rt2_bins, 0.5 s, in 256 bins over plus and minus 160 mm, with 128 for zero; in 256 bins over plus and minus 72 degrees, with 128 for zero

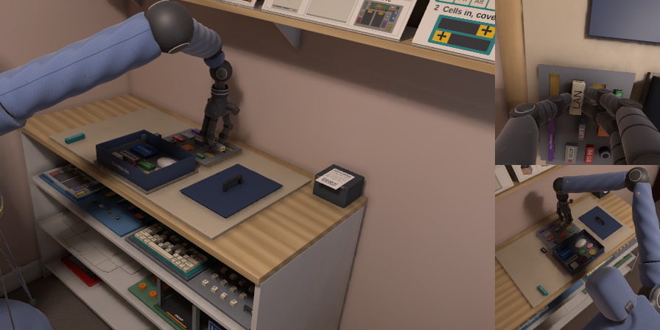R 878 -165 60, -1 0 -100, -97 -24 1, 17, tips 0 -21 176, 15 19 178, -15 17 178. Base. Camera 12 -1432 782, 55 69 -47, 80 -59 7

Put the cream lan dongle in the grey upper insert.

0 129 128 122 128 128 128 252 128 128 128 128 128 128 128 128 128 128 128 128
